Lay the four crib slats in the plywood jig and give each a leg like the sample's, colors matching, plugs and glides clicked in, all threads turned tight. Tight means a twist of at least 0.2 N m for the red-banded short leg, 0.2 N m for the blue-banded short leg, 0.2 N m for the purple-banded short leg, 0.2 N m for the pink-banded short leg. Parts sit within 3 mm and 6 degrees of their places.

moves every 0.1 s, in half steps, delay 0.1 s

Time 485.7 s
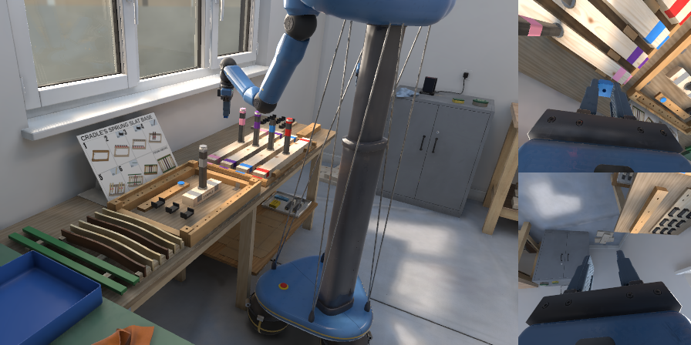C524 R643597781509581557401500515043e630608692 L468633720500600501495501400025e512599657

R500484500e498476490 L500484500e503476497
hold
hold
L500498500
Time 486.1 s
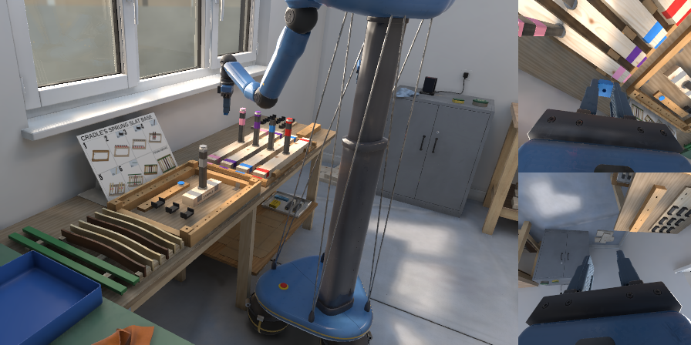C524 R643595780509581557401500515043e630603690 L468630720500600501495501400025e513593657

hold
hold
L521498507500504500500
L544500515500510500500
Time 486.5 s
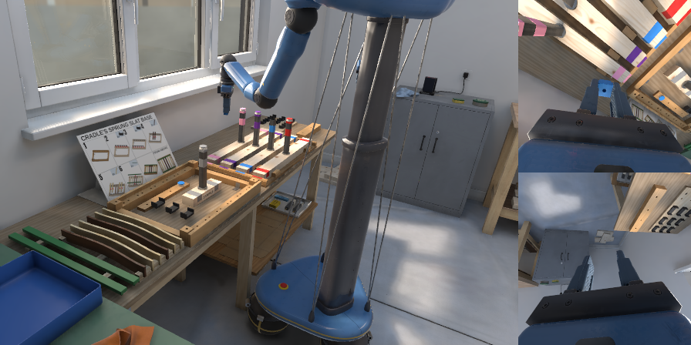C524 R643595781509581557401500515043e630603690 L469630720500600501494501400025e513593657

L571502527500516503500
L595504537501520501500
L607504540500520500500
L607500540500522500500
